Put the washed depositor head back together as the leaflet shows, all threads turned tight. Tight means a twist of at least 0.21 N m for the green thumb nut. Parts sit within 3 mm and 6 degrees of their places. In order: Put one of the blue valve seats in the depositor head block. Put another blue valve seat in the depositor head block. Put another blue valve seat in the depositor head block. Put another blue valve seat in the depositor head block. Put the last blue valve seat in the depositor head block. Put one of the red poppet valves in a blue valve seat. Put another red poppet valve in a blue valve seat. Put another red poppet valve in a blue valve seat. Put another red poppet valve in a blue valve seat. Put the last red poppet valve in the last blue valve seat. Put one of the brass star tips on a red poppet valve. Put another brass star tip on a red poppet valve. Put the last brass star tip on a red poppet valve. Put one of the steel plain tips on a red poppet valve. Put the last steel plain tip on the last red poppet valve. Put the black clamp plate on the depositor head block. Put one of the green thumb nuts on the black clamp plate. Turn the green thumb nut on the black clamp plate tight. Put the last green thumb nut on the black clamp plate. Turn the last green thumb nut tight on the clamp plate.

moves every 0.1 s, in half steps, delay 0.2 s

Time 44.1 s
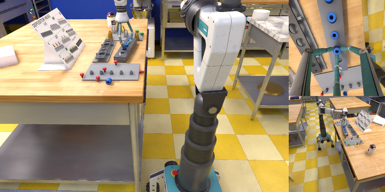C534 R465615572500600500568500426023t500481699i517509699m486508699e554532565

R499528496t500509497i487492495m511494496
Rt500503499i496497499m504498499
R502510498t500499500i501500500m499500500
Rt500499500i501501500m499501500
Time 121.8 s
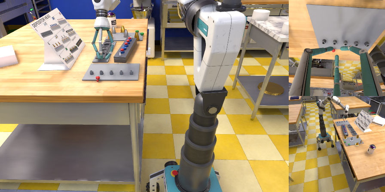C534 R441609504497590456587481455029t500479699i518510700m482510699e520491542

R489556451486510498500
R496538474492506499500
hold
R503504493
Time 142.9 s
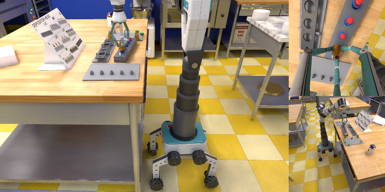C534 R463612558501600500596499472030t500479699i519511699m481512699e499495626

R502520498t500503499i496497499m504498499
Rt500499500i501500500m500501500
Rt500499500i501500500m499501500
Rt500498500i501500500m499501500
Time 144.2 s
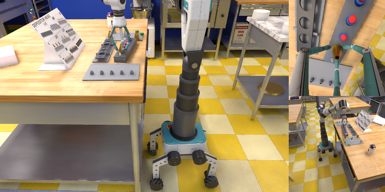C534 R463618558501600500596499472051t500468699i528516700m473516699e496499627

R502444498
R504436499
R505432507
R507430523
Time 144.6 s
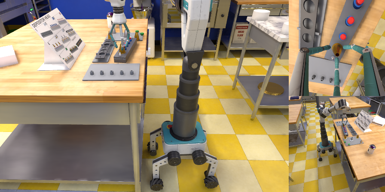C534 R463612558500600500596500472051t500468699i528516700m473516699e498497627

R516438556500498500500e568510567
R525450589e590532592
R531466617500496500500e605556608
R533480629e613576611
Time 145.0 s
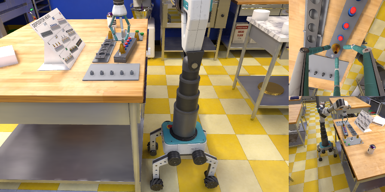C534 R464602563500600500596500472051t500468699i528516700m472516699e505495632

R536490632502496500500e615594606
R536496632502496500500
R536498632502496500500
R534498632502496500500
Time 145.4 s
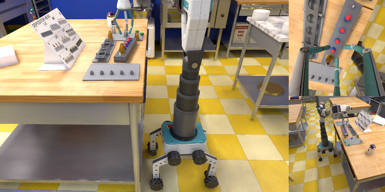C534 R469599584500600499597500474051t500468699i528516700m472516699e523505649

R534498632502494500500
R534500632504494499500
R533502631504494499500e561740515
R533504629e554702496
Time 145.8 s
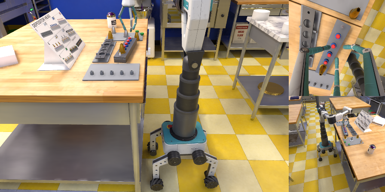C534 R474599605499600499597500476051t500468699i528516700m472516699e541528662

R533508625504498497500e566632492
R536512620e574574493
R534524608504498497500e576540495
R528542597e576526495
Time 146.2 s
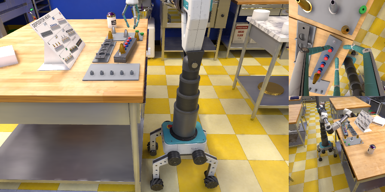C534 R479600625499600498598500479051t500468699i528516700m472516699e550561663

R521554576e566518494
R513556549e556502498
R508546525e538498498
Re522498499
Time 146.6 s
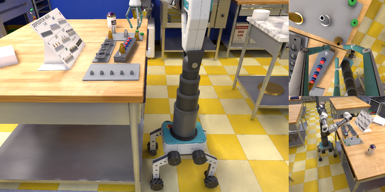C534 R484607640500600499598499480051t500468699i528516700m472516699e562567662

hold
hold
hold
hold
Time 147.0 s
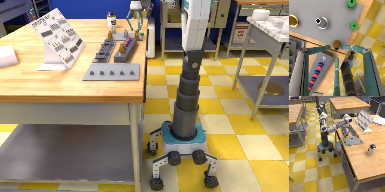C534 R484612642500600500598500480051t500468699i528516700m472516699e566566662

R500516502
R499536504
R499556504
R500566502
R502562500
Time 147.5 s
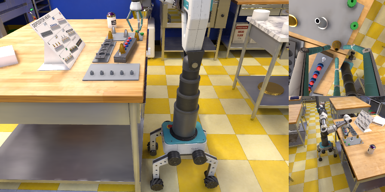C534 R484614643501600500598499480051t500468699i528516700m472516699e567567662

R502554498e516512496
R502536498e514506498
hold
hold
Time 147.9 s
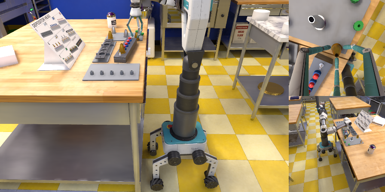C534 R484624643501600500598499480051t500468699i528516700m472516699e569569661

hold
hold
Rt500504500i495497500m504498500
hold
Rt500504500i495497500m504498500
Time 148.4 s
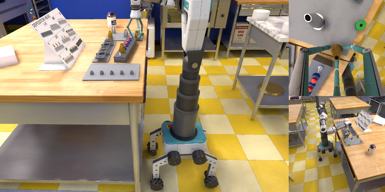C534 R484627643500600500598500480051t500468699i528516700m472516699e569569661

Rt500504500i495497500m504498500
Rt500504500i495497500m504498500
Rt500504500i495497500m504498500
Rt500504500i499500499m504498500
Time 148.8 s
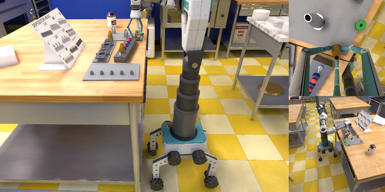C534 R484627643500600500598500480038t500474699i521512700m477513699e569569661

Rt500501500i498499499m501499500
Rt500506498i491494497m507495497
Rt500509497i485491496m512492496
R502486498i487492496
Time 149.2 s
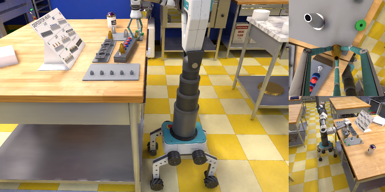C534 R484627643500600500598500480034t500476700i520512700m480512700e569569661

R502464498
R498434488
R496404474i489493496
R488394449
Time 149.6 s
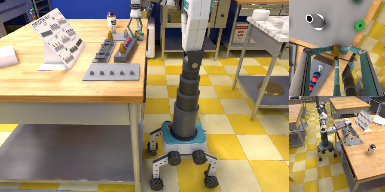C534 R484624643500600500598500480031t500477699i517510699m481511699e569569661

R482400420t500511497i487492495m513492495
R474422395t500512497i485491495m515491495
R469448375t500513496i484490494m517490494
R468470363m516490494
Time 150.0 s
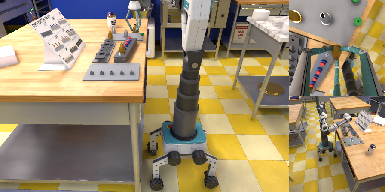C534 R481609635500600500598500480031t500477699i517510699m481511699e563564663

R467486359
R467494357m516489494
R467498357
R467504361e394404469
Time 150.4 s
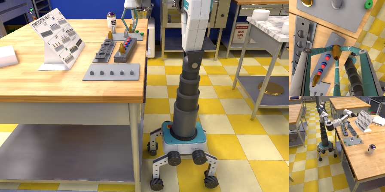C534 R475604615500600501598500480030t500477699i517510699m481512699e549548664

R469512369
R473522389
R482532420
R491530453
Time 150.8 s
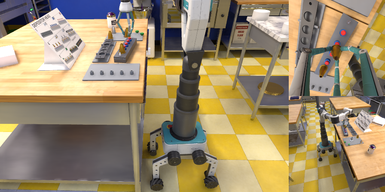C534 R470606594501600501598499480030t500477699i517510699m481512699e530530660

R499520478
hold
hold
hold
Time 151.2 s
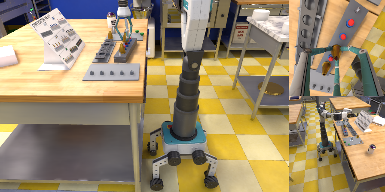C534 R468610586501600501598499480030t500477699i517510699m481512699e521525655

hold
R502508498
R504518499
R504528499
R504532499
